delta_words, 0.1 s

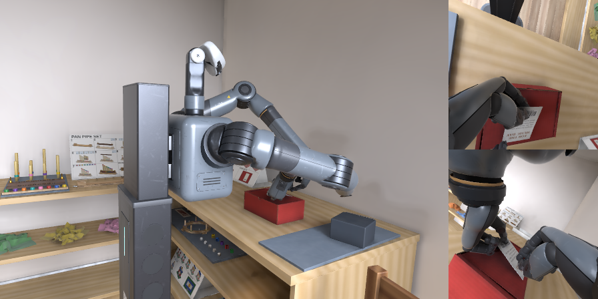R 302 327 1265, -49 83 27, -57 -54 62, 0, tips 17 43 120, 24 54 125, 6 49 124, -14 43 54. L 217 335 1262, 1 33 95, 35 -89 30, 0, tips 16 -42 122, 24 -53 124, 6 -52 123, -14 -43 56. Base. Camera 1216, 0 13 99, 100 -3 0

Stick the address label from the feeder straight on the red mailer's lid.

R left 16 away 16 tipaway 0t499497500i500499500m500502501r500498505 L left 1 down 3 near 1 tipnear 2 ccw 1 tipleft 3t506468482i498520490m500515491r500500500 B500500500
